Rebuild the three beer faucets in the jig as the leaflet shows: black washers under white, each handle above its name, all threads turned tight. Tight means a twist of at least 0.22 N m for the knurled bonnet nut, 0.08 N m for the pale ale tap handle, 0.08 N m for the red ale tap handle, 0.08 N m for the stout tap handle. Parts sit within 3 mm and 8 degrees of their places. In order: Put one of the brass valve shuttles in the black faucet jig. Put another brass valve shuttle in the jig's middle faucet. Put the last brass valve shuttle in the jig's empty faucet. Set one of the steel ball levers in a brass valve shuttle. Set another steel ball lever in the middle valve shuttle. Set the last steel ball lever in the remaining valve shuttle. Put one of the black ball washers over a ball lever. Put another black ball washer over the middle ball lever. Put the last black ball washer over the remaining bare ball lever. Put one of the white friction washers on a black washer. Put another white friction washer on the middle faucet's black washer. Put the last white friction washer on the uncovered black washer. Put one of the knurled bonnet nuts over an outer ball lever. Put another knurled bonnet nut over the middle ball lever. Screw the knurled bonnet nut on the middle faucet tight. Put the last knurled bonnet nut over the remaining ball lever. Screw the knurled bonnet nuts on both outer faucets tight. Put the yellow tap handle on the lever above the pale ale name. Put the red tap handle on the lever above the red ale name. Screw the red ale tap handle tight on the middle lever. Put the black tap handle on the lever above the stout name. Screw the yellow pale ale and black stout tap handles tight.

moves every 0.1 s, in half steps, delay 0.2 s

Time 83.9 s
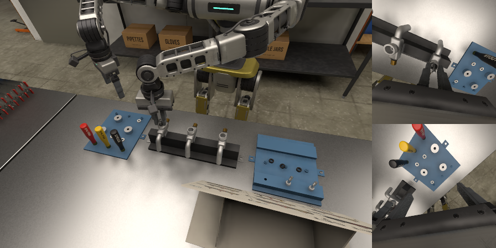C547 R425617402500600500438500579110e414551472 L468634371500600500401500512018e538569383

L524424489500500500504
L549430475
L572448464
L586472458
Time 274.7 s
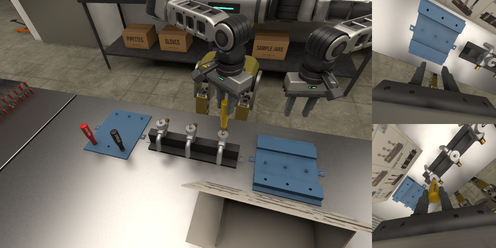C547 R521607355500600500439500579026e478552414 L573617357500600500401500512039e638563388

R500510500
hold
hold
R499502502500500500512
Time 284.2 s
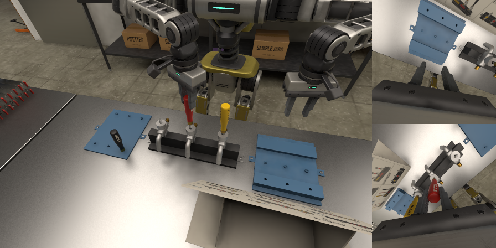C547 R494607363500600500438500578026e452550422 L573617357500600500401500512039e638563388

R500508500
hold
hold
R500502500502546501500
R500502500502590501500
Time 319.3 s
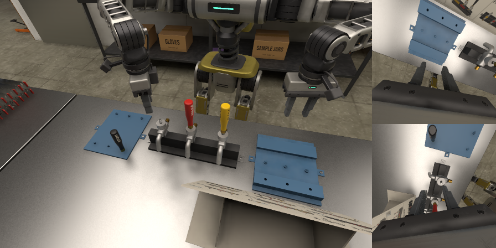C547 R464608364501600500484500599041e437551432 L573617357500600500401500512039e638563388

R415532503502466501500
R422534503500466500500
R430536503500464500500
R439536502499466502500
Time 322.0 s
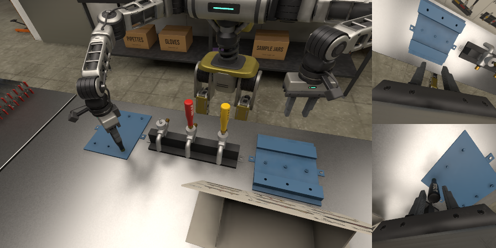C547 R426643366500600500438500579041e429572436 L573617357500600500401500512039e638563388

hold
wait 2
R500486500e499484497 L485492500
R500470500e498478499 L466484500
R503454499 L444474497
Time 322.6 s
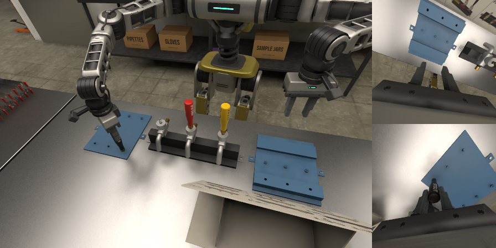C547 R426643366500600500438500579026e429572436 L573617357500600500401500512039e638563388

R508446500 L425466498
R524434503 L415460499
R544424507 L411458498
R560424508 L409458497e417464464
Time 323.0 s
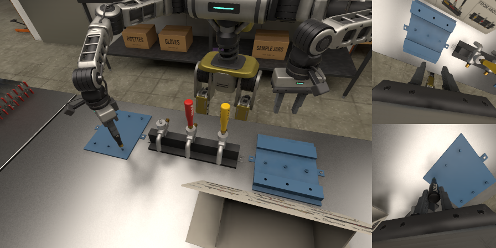C547 R426636366500600500438500579026e428567437 L564613356500600500401500512039e630559381

R570430509 L408458499e415466470
R579438510 L409458497500500500500e413468475
R582442511 L411462498e414472482
R586446512 L416472499e418480487
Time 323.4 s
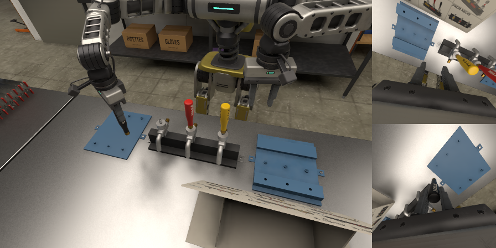C547 R439618368500600500438500579026e428559439 L542602356500600500401500512039e612552373

R585450509 L427486500e427486492
R579462510 L451504497e454498494
R569478509 L474516496
R548498506 L490516499
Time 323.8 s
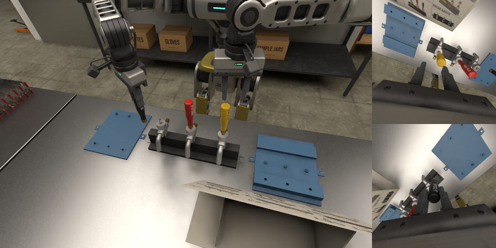C547 R457607370500600500438500579026e431552437 L524596356501600500401501512039e594547370

R526514504
R508514502 L500500500
R502506501
hold
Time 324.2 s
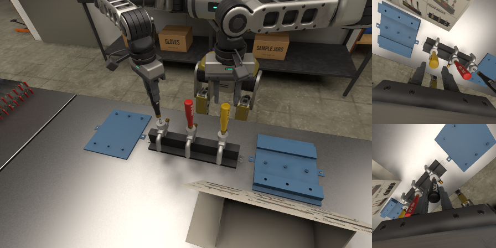C547 R468605371500600500438500579026e433550435 L520599355500600500401500512039e591548369

hold
hold
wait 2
R500508500
R500516500
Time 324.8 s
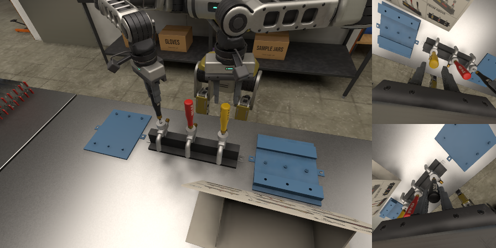C547 R468606371500600500438500579026e433550435 L520599355500600500401500512039e591548369

R498518499
R498516499
R500510500
hold
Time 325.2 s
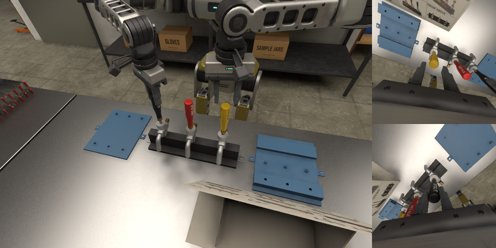C547 R468608371500600500438500579026e433551435 L520599355500600500401500512039e591548369

hold
L500500500502454501500
L500500500502406501500
L500500500500390500500
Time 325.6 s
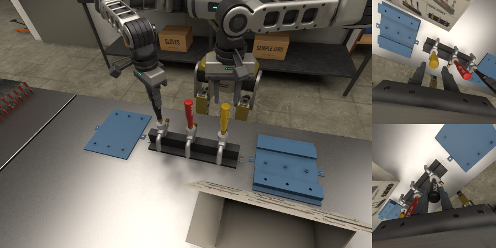C547 R468610371500600500438500579026e433552435 L520599355500600500400500508039e591548369

L499500502500390500500e498482506
L499500502500388500500
L500498500500388500500
L500500500500388500500
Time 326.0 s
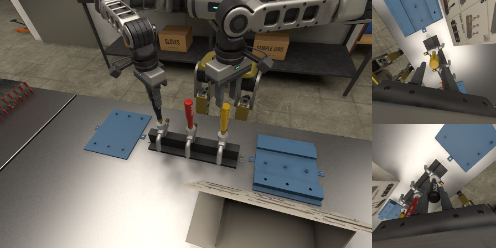C547 R468610371500600500438500579026e433552435 L520599355500600500426500433039e591546370

L500500500500388500500e500480508
L500500500500388500500
L500498500500388500500
L500500500500390500500
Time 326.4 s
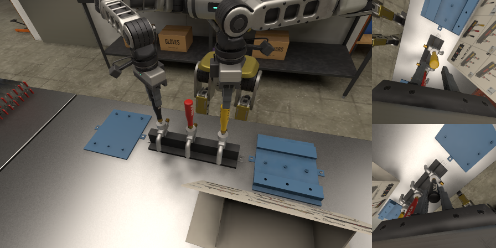C547 R468610371500600500438500579026e433552435 L520599355500600500501500400039e591543371

L500500500500390500500e497480510
L500500500500388500500
L500498500500388500500
L498500499500388500500
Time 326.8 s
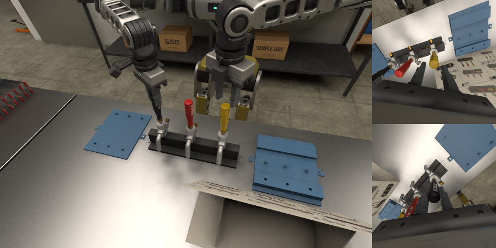C547 R468610371500600500438500579026e433552435 L520599355500600500575500433039e590539373

L500504500500396500500
L500516500500436500500
L500532500500478500500e496500499
L500540500500496500500
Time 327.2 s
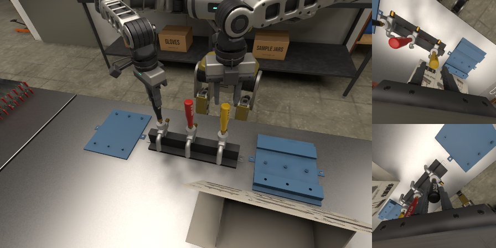C547 R468610371500600500438500579026e433552435 L520599355500600500600500505039e589535375

L499536502
L502530501
L500524500
L500514500
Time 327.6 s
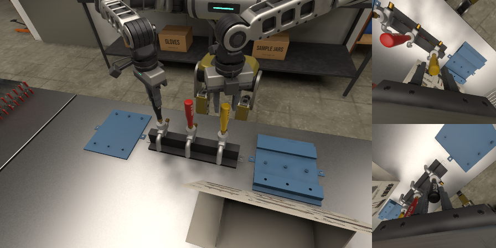C547 R468610371500600500438500579026e433552435 L520607355500600500600500509039e589537374

hold
hold
L500500500500500500460
hold
hold
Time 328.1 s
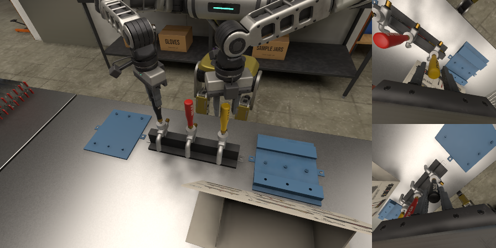C547 R468610371500600500438500579026e433552435 L520610355500600500600500509039e588538373

hold
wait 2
R499502502500546500500 L500500500500544500500
R499502502500592500500e504484501 L500500500500588500500
R500502500500608500500 L500500500500604500500
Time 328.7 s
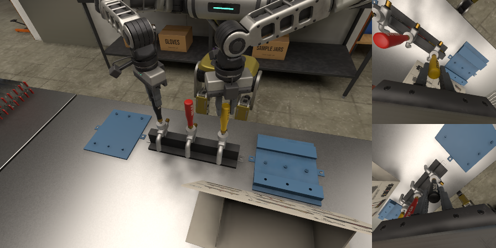C547 R468610371500600500438500579026e433552435 L520610355500600500600500509026e588538373

R499502502500610500500 L500500500500604500500
R499502502500610500500 L500500500500604500500
R499502502502610501500 L500500500500604500500
R500502500502610501500e508482500 L500500500500604500500e505510497
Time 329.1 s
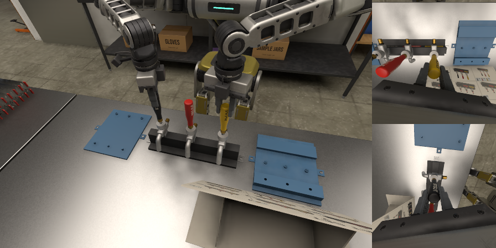C547 R468610371500600500497500600026e434549435 L520610355500600500586500450026e589542372

R499500502502610501500 L500500500500604500500
R499500502502610501500 L500500500500604500500
R499500502502610501500 L500500500500606500500
R499500502502610501500 L500498500500606500500
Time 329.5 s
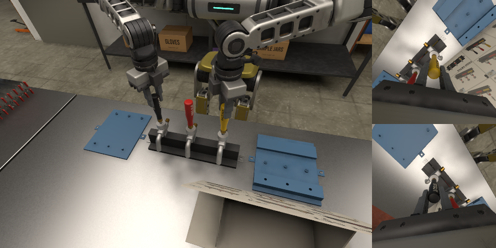C547 R468610371500600500579500562026e435546435 L520610355500600500517500401026e590545370

R499500502500610500500 L500498500500604500500e503506499
R499500502502610501500e513478500 L500498500500604500500
R500500500502610501500 L500498500500604500500
R500500500500610500500 L500498500500604500500
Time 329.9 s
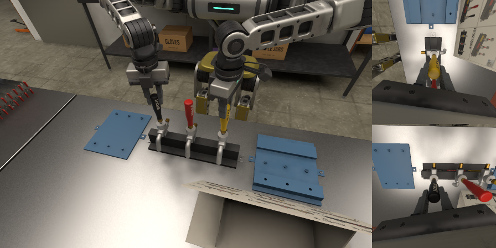C547 R468610371500600499599500484026e436543436 L520610355500600500442500419026e591548369

R499500502500610500500 L500498500500606500500
R499500502500608500500 L500498500500606500500
R500500500500610500500e516478501 L500498500500604500500
R500500500500610500500 L500498500500604500500e504506499
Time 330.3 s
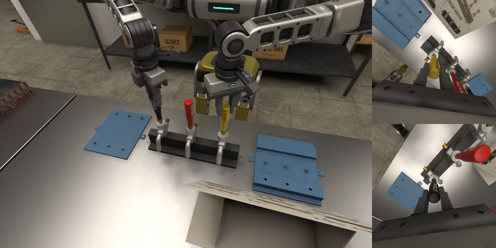C547 R468610371500600500555500417026e439539436 L520610355500600500401500484026e591551369

R500500500500610500500 L500498500500604500500
R500500500500610500500 L500498500500604500500
R499500502500602500500 L500498500500598500500
R499500502500564500500 L500498500500562500500
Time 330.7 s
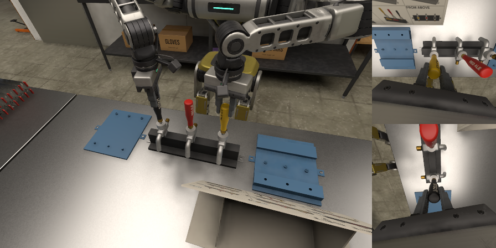C547 R468610371500600500477500403026e442534436 L520610355500600500419500558026e591553368

L500498500500522500500
hold
hold
hold
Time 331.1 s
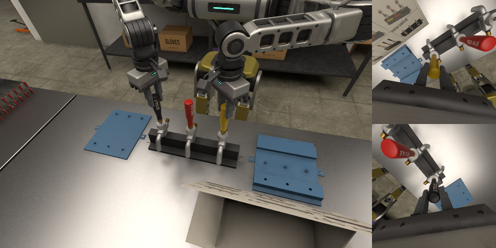C547 R468610371500600500434500425026e444532436 L520610355500600500454500589026e591555368

R500500500500500500512 L500498500500500500512
hold
hold
hold
R500500500500492500500 L500500500500492500500
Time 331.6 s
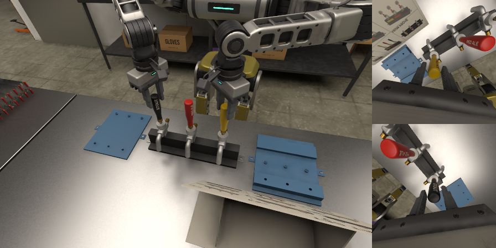C547 R468610371500600500433500426038e445532436 L520610355500600500454500589038e591555368

R500500500500454500500 L500500500500456500500e499490502
R500500500500416500500 L500500500500416500500
R500500500500398500500 L500500500500396500500
R500500500500394500500 L500502500500392500500
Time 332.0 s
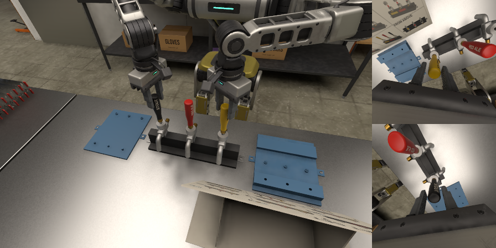C547 R468610371500600500452500412038e444533436 L520610355500600500435500576038e591554368

R500500500500394500500 L500502500500394500500e499486504
R500500500500394500500 L499500502500394500500
R500500500500394500500e489514501 L500498500500392500500
R500500500500394500500 L500500500500392500500
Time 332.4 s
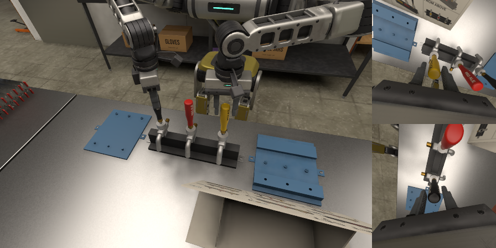C547 R468610371500600500529500404038e440537436 L520610355500600500400500507038e591552368

R500500500500394500500 L500500500499394502500
R500500500500394500500 L500500500499394502500e501486504
R500500500500394500500 L500500500502392501500
R500500500500394500500 L499500502502392501500
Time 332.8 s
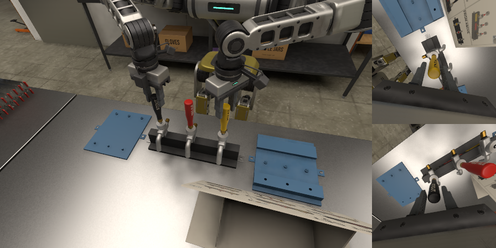C547 R468610371500600500589500454038e437541435 L520610355500600500426500433038e591550369

R500500500500396500500e494512500 L500500500500394500500
R500500500500396500500 L500498500500394500500
R500500500500394500500 L500500500500392500500e496480507
R500500500500394500500 L500500500500392500500
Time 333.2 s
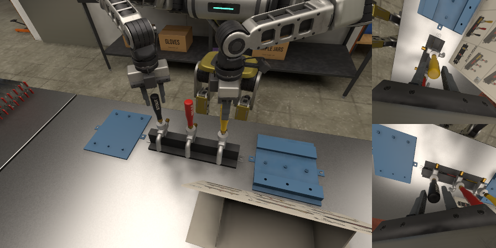C547 R468610371500600500595500530038e436545435 L520610355500600500497500400038e591547370

R498500499500394500500 L500500500500394500500
R500500500500394500500e496510499 L500500500500394500500
R500502500500394500500 L500500500500392500500
R500500500500394500500 L500500500500392500500
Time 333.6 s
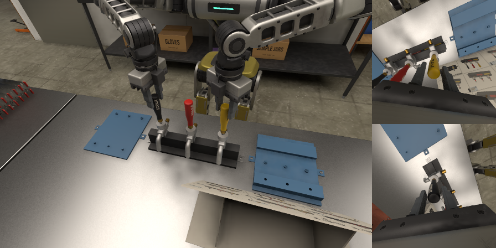C547 R468610371500600500545500589038e434548435 L520610355500600500570500429038e590543371

R500500500500394500500 L500500500500394500500e493478508
R500500500500394500500 L500500500500394500500
R502500501500394500500 L500500500500392500500
R500502500502394501500 L500500500500392500500
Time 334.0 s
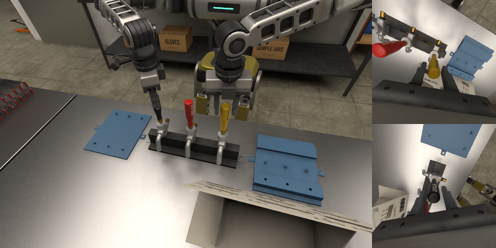C547 R468610371500600500467500595038e433551435 L520610355500600500600500501038e589540373

R500500500500394500500e501504498 L500498500500394500500e490476514
R500500500500394500500 L500500500500394500500
R500498500500394500500 L500500500500392500500
R500500500500402500500 L500500500502400501500
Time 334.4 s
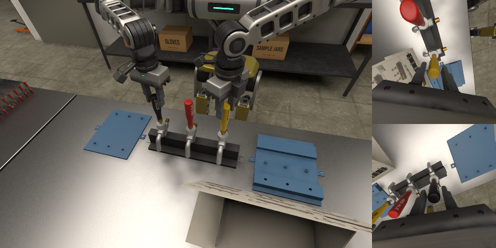C547 R468610371500600500410500543038e433553435 L520610355500600500569500573038e587535375

R498502499500438500500 L500500500502438501500
R500500500 L498498499500478500500
L500500500
R500500500500500500462 L500500500500500500462
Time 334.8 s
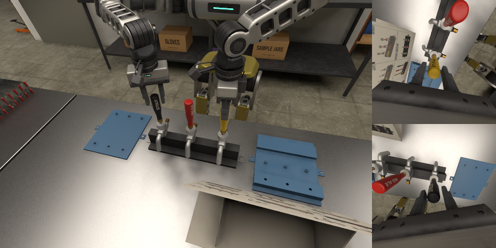C547 R468610371500600500401500487038e432555434 L520610355500600500517500598038e585532377

R500500500
L500500500
hold
R500500500500508500500 L500500500500508500500
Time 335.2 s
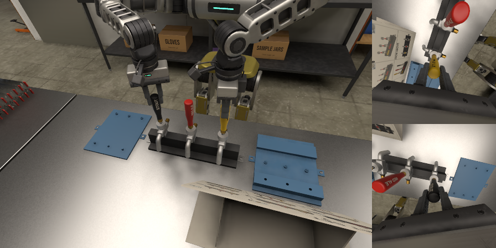C547 R468610371500600500401500486026e432555434 L520610355500600500517500599026e585531377

R500500500500546500500 L500500500500546500500
R500500500500586500500 L500500500500586500500
R500500500500606500500e504484501 L500500500500606500500
R500500500500608500500 L500500500500608500500
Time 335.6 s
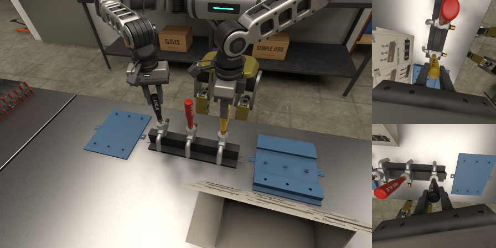C547 R468610371500600500400500510026e433555434 L520610355500600500539500592026e586532376

R500500500500608500500 L500500500500608500500e509518490
R500500500500610500500 L500500500500608500500
R500500500500610500500 L500500500500610500500
R498500499500608500500 L500500500500610500500
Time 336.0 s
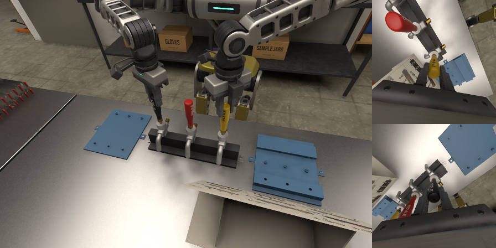C547 R468610371500600500439500579026e433552435 L520610355500600500594500535026e588537374

R497500501500608500500 L500500500500608500500e506516494
R499500502500610500500 L500500500500608500500
R499500502500610500500e506482502 L500500500500608500500
R499500502500608500500 L500500500500610500500
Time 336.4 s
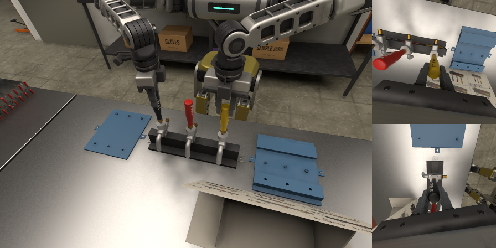C547 R468610371500600500516500599026e434550435 L520610355500600500590500455026e589541372

R499500502500608500500 L500500500499610502500
R499500502500610500500 L500500500499608502500e505508497
R499500502500610500500 L500500500500608500500
R499498502500608500500e508480500 L500500500500610500500
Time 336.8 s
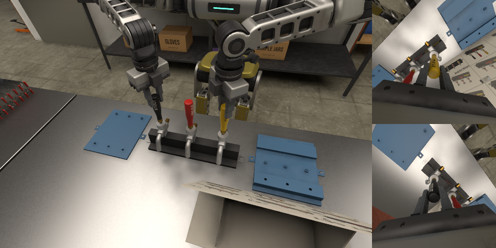C547 R468610371500600500583500556026e435547435 L520610355500600500529500404026e590545370

R499498502500608500500 L500500500499610502500
R499498502500608500500 L500500500499608502500
R499498502500610500500 L500500500500608500500
R499498502500610500500e512478502 L500500500500608500500
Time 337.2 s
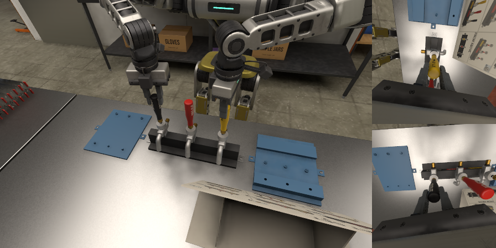C547 R468610371500600500598500478026e436543435 L520610355500600500449500414026e591548370

R501498503500608500500 L500500500500610500500
R501498503500608500500 L500500500500610500500e503508499
R501498503500608500500 L500498500500608500500
R502498501500608500500 L500498500500608500500
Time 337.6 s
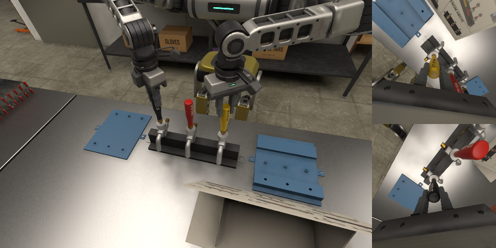C547 R468610371500600500551500414026e438540436 L520610355500600500402500478026e591551369

R502498501500610500500 L500498500500610500500
R500498500500610500500e519474500 L500498500500610500500e502506501
R500498500500608500500 L500498500500608500500
R500498500500600500500 L500498500500600500500
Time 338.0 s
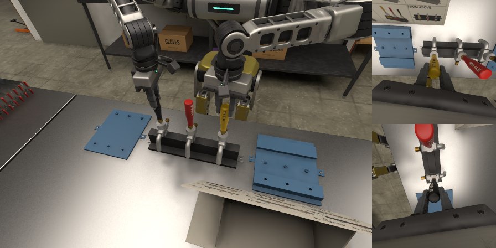C547 R468610371500600500471500404026e441536436 L520610355500600500417500556026e591554368

R500498500500564500500 L500498500500564500500
L500498500500524500500
R500498500500504500500
hold
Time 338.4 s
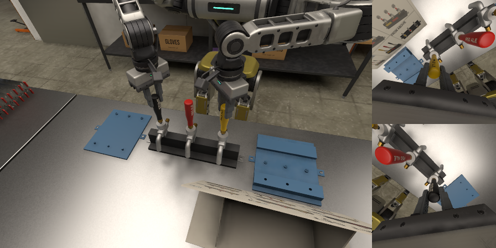C547 R468610371500600500423500436026e445531436 L520610355500600500462500593026e591555368

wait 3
R500496500
L502496501
hold
hold
R500496500500500500512 L500496500500500500512
hold
hold
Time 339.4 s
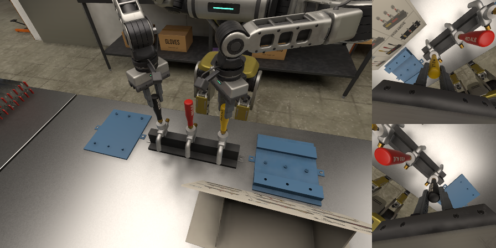C547 R468610371500600500423500436026e445531436 L520610355500600500462500593026e592555368

hold
R499502502500476500500 L500502500500476500500
R499502502500436500500 L502502501500432500500
R502500501500406500500 L502500501500402500500e497484503
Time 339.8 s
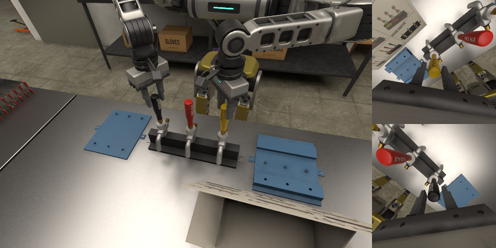C547 R468610371500600500423500436038e445531436 L520609355500600500462500593038e592555368

R500500500500398500500 L500500500500392500500
R500500500500398500500 L497500501500392500500
R500500500500396500500 L499500502502392501500
R500500500500396500500 L500500500500390500500
